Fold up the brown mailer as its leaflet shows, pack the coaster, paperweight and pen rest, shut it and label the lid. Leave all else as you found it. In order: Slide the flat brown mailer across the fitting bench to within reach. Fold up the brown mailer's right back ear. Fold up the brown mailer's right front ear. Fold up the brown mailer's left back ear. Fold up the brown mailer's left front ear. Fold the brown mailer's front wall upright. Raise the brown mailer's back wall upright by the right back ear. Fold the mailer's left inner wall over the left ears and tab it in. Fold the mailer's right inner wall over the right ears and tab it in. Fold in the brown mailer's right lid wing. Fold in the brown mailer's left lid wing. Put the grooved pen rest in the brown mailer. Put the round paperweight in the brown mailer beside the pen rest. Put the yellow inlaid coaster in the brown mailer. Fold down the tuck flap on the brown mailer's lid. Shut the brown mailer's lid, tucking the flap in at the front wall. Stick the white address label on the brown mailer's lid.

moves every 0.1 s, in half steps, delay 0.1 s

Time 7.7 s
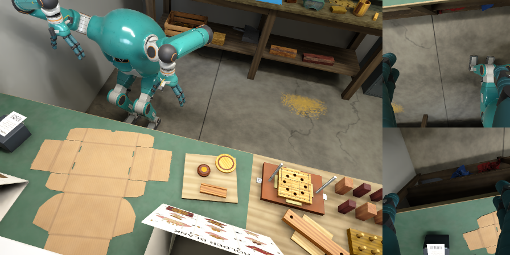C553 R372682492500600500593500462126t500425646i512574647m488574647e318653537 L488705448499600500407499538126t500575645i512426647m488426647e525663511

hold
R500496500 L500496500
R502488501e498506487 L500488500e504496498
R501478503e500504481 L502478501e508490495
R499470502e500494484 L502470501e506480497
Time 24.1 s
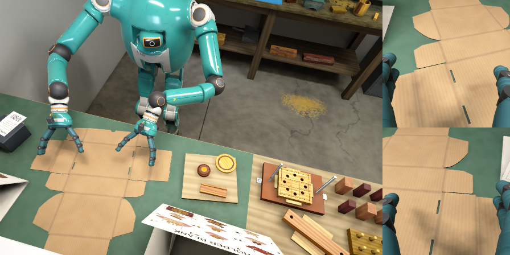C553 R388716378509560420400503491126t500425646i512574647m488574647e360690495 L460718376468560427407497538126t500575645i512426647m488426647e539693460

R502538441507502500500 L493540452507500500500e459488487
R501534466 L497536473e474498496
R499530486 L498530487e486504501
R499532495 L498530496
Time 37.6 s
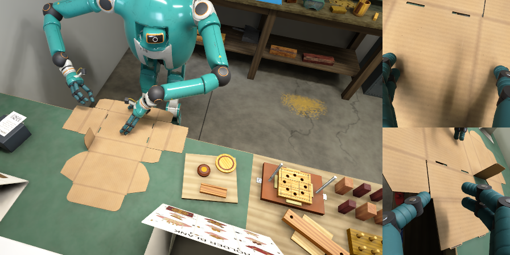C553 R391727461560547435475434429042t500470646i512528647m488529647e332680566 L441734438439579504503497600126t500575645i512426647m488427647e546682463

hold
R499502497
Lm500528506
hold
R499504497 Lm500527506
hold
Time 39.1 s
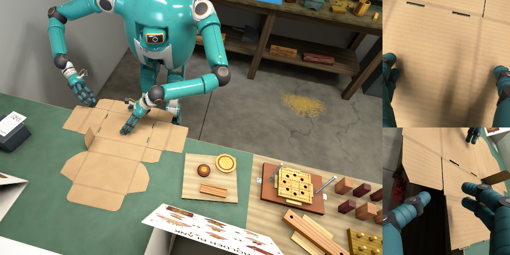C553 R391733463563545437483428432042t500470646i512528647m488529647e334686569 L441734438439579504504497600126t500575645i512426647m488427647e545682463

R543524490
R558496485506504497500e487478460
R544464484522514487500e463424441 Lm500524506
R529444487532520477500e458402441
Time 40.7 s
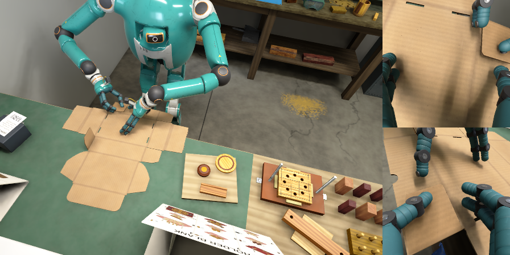C553 R426732455563546438445470422039t500472645i512528647m488529647e343700551 L441734438439579504504497600126t500575645i512426647m488426647e545682463

R463468504t500496501
R447460508503502499500 Lm500522506
R436470511505502496500t500498500 L504534509m500521505
R430488512507504492500t500500499
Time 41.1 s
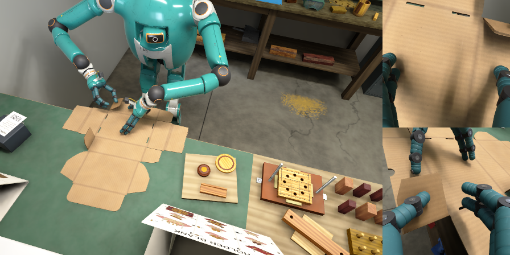C553 R417725457562547438444471422043t500469646i512528647m488529647e338692553 L441734438439579504503497600126t500575645i512426647m488427648e546682463

R434504510507506492500t500501500
R448512506507506492500
R468510502t500501500e493482512 Lm500521505
R487506499e496492502
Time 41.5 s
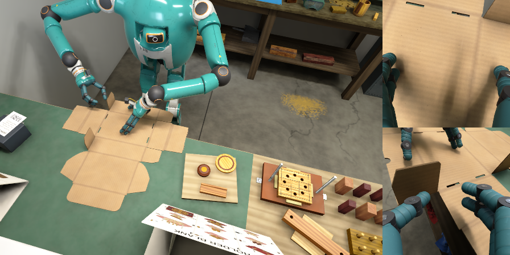C553 R404725459562547437440478423042t500469646i512528647m488529647e332679558 L441734438439579504504497600126t500575645i512426647m488426647e546682463

hold
L505532508
hold
hold
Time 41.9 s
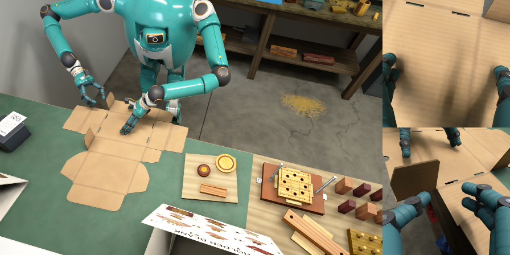C553 R403725459562547437440478423042t500470645i512528647m488529647e331678558 L441734438439579504504497600126t500575645i512426647m488426647e546682463

R498468496514502499500t500495500i500505500m500505500 L509506496t500495500i500505500m500515502
R501436494528502500500t500487500i500514500m500513500 L517482482t500488500i500512500m500515500
R531432483530492508500t500479500i500521500m500521500 L532468461509494501500t500488500i500512500m500511499
R564446475527482514500t500475500i500525500m500525500 L546464441498490508500t500490499i500511499m500507498
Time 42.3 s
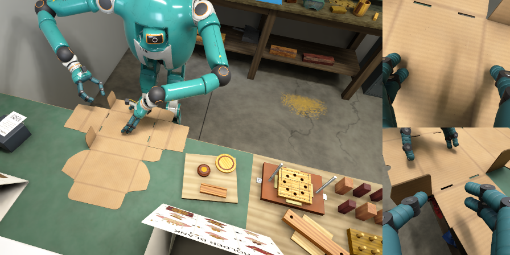C553 R404717458562555444440488421056t500462646i512536647m488536647e329670555 L443731435440580508503493600113t500567646i512434647m488441648e546681463

R582470467519474518500t500482500 L561482432492486509500t500493500i500511500m500502499e546488513
R591494463509472519500 L569498427488482512500t500494500i500504500m500504500e550494518
R596512464500476519500m500504499 L571502423486482512500t500494500i500505500m500504500
R596528466494484518500 L570504425484482511500t500502500
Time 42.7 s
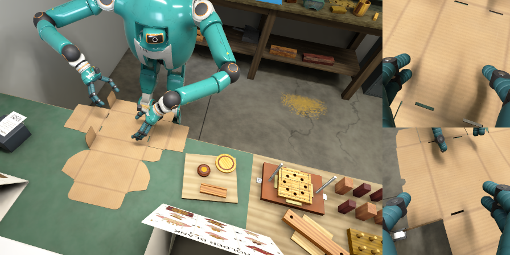C553 R423711451562569463457490410098t500442646i512557647m488557647e335673532 L457727419434575494492500600096t500558646i512444647m488445647e555678465

R594544470485494517500 L569502427484482511500t500493501i500511500m500510500
R588558473479502516500 L569504427485482510500t500498500i500502500m500501500
R570572479482506510500 L569506427485482510500i500501500m500500501
R550578483486506508500 L567506426484482511500t500499499i500497500m500497500
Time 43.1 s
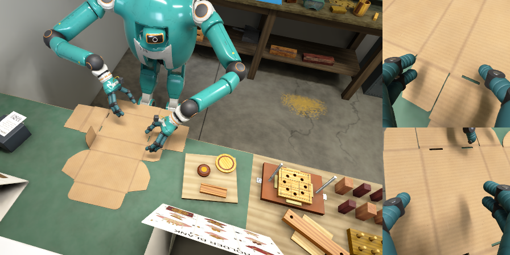C553 R443722445555572457463475411099t500441646i512557647m488558647e348684515 L472727402430568477478511597086t500554646i512451647m488451647e563680470

R525558489 L567506426484482511500
R504530493 L565504425484482511500
R495518492 L563506428484482511500
R495516492 L558512432484482511500
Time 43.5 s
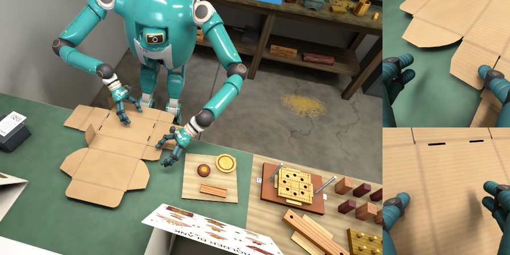C553 R447732442552571453462470413100t500441646i512557647m488558647e355693513 L487728385429557460464520591087t500553645i512449647m488449647e566684473

R497514494 L541528450489486507500
R497510494 L521542475
L508530491
hold
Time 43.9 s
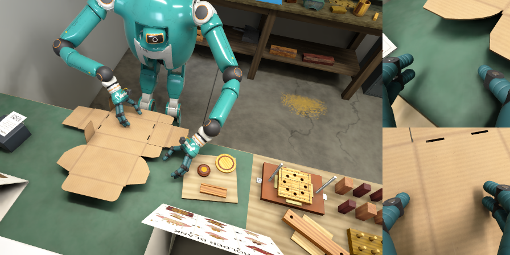C553 R447734441552571453462470413100t500440646i512557647m488558647e356694513 L495734376430551451457524587087t500553645i512449647m488448647e562690474

Rt500501500
R500502500
hold
hold
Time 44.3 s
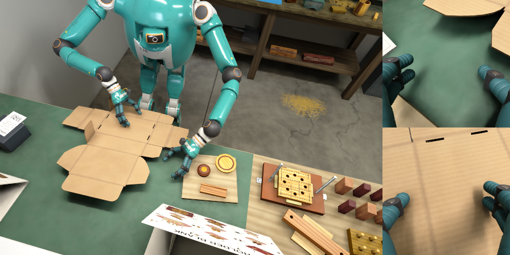C553 R447734441552571453462470413100t500440645i512557647m488558647e356694513 L495734376430551451456524587087t500553645i512449647m488448647e561691474

R500502500t500501500 L500504500
hold
Rt500502500 L499502502
hold
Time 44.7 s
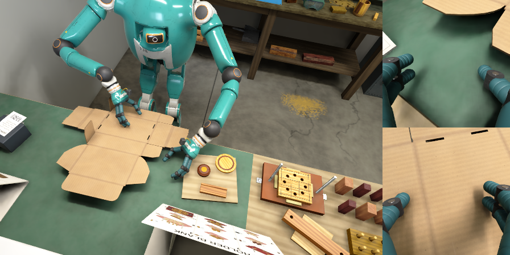C553 R447734441552571453462470413100t500441645i512557647m488558647e356694513 L495734376430551451456524587087t500553645i512449647m488448647e561691474

hold
Lt500501500
L495502501499502502500
L486502504499504506500
L474504508498504508500e490510501
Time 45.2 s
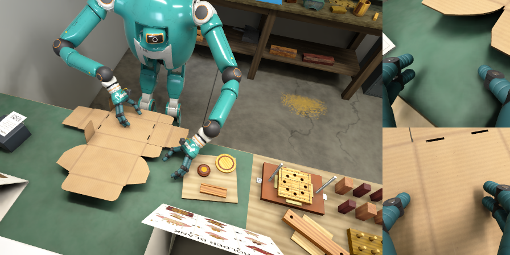C553 R447734441552571453462470413099t500441645i512557647m488558647e356694513 L494734377429551451457524587087t500553645i512449647m488448647e561691474

L466504510497506510500e486514501
R500502500503500499500e497492494 L466504510497508510500
R500504500513500498500 L473504507497506510500
R501504498524500495500t500499500 L484502504499504506500
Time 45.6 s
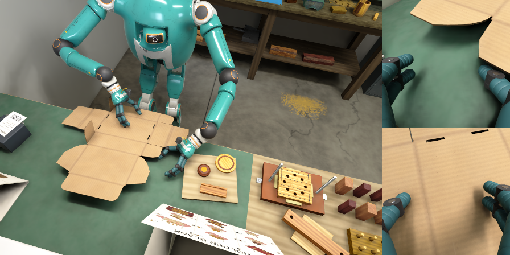C553 R447734441552571454462471412099t500442645i512557647m488558646e356693513 L488735379424545453459522588087t500553645i512449647m488448647e558695475

R499508497529502494500t500499500
R498512499534502494500m500498501
R498516499536500494500t500498500 L498500499
R499520502534500494500m500496501
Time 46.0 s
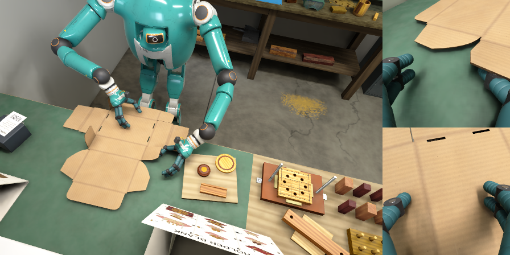C553 R447734441555577467460490409099t500442645i512557647m488561646e357689508 L486735379422542455460522589087t500553645i512449647m488448647e556696475

R499526502531502495500
R498530503526502495500m500494502
R497534505520500498500m500493503
Rm500492504
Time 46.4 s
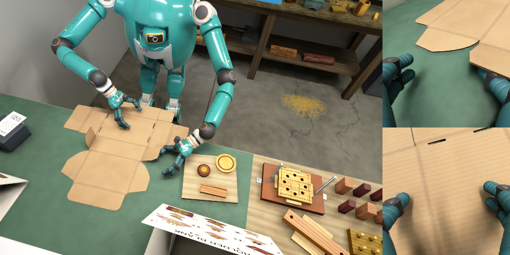C553 R447732440557579478460503409102t500440645i512557647m488562644e359687505 L485735380422542454460522589087t500553645i512449647m488448647e556696475

Rm500491504
hold
Rm500490504
Rm500490504
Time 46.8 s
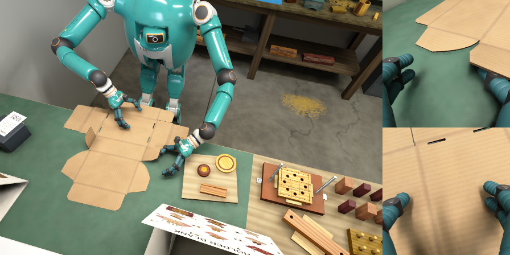C553 R447732440557579477460503408102t500440645i512557647m488561645e359687504 L485735380422542455460522589087t500553645i512449647m488448647e556696475

Rm500489505 L498500492
hold
Rm500488504
Rt500501500
Rm500488503
Rm500488503 L500500496500498500500t500497501i500502500m500502500
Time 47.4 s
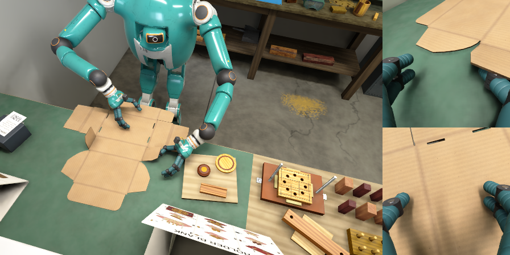C553 R447732440557579477460502409101t500440645i512557647m488560647e359687504 L485735379422542455460522589088t500554645i512449647m488448647e556696475

R499534509m500487503 L502496501503486499500t500488500i500511500m500511500
R499532509 L499492509505472499500t500488500i500512500m500512500
R499530509 L495490516505470499500t500490500i500512500m500512500e556450500
Rm500486503 L491488516505478499500t500495500i500512500m500512500e541440489
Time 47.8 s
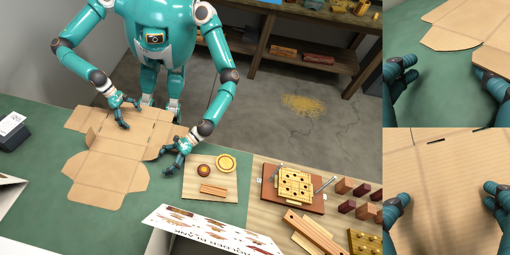C553 R447732440557579477460503409100t500441645i512557647m488560647e359687504 L486734380427544447451521585072t500545646i512456647m488456647e561694476

L489484514504484500500t500497500i500512500m500512500e525452489
L486488515506486501500t500494500i500505500m500505500e515476495
Rm500485502 L484482511504488500500t500490500i500505500m500505500e505490499
L465474507501496498500t500493499i500505499m500505499e492498493
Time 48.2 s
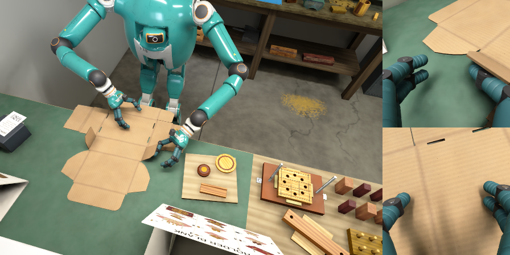C553 R447732440557579478460503409100t500441645i512557647m488560647e359687504 L484731383436546438440520577053t500539646i512468647m488468647e568684475

L445468507498506499500t500486496i500513497m500513497
Rm500485502 L428484511498512499500t500478493i500519495m500519495
L426500512499514497500t500500501i500498501m500498501
Rm500484502 L430524512499514497500t500508503
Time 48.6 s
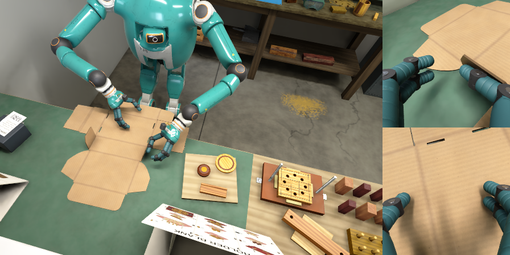C553 R447732440557579478460503408100t500441645i512557647m488559646e359687504 L473725386435546440442521579026t500523642i512479644m488479644e564684472

L438540510497514498500t500515505
L455546509497512498500t500512503
L471538506498508499500t500509502
L486526504501504498500t500506501
